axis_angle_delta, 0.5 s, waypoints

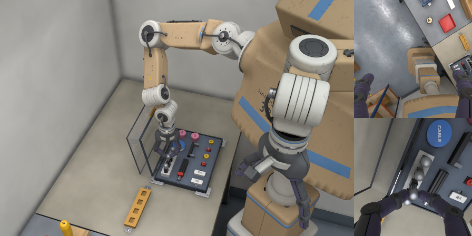R 171 -419 100, 0 -1 -100, -80 60 -1, 13, tips 0 -14 146, 0 16 146. L 378 143 666, 2 0 -100, 0 -100 0, 126, tips 0 75 146, 0 -74 147. Base. Camera 766 337 1275, -46 -53 -71, -75 66 -1

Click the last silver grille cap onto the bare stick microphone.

right position: 0.0 0.1 -1.1; gripper: 0.0; thumb: 0.0 1.0 -0.4; index: 0.0 -1.5 -0.6
left position: 0.0 0.0 0.0
base: 0.0 0.0 0.0
